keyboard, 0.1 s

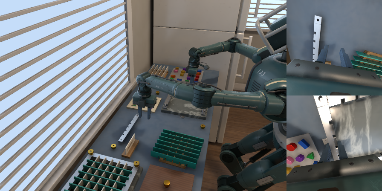R 308 742 1405, -1 100 -4, -32 -4 -95, 22. L -2 720 1018, 0 100 0, 94 0 -34, 36. Base. Camera 799, -1 51 86, 100 1 0

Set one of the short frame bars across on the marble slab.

R> f2 x12
